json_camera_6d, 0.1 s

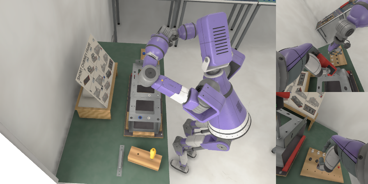R 141 -297 1593, -5 66 75, -97 -23 13, 11, tips 18 29 106, 18 65 108, 6 43 74, -10 40 66. L 127 -301 1353, -5 60 80, 30 77 -56, 34, tips 25 -20 124, 22 -72 125, 5 -67 124, -10 -43 55. Base. Camera 1211, 3 -62 -78
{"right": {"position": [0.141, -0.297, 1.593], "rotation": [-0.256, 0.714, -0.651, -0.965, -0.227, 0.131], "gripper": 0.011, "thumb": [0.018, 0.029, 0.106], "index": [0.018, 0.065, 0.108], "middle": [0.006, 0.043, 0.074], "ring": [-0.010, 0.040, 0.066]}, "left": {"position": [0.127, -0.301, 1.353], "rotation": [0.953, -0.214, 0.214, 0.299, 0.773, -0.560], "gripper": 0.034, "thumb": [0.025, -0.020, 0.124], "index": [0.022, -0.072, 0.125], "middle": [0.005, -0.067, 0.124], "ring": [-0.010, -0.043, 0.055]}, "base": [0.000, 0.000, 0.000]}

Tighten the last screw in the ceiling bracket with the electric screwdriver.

{"right": {"position": [0.141, -0.297, 1.593], "rotation": [-0.256, 0.714, -0.651, -0.965, -0.227, 0.131], "gripper": 0.011, "thumb": [0.018, 0.028, 0.106], "index": [0.018, 0.065, 0.107], "middle": [0.006, 0.043, 0.074], "ring": [-0.010, 0.040, 0.066]}, "left": {"position": [0.128, -0.301, 1.354], "rotation": [0.957, -0.203, 0.208, 0.287, 0.777, -0.560], "gripper": 0.020, "thumb": [0.015, -0.062, 0.107], "index": [0.021, -0.050, 0.119], "middle": [0.006, -0.054, 0.118], "ring": [-0.010, -0.043, 0.056]}, "base": [0.000, 0.000, 0.000]}
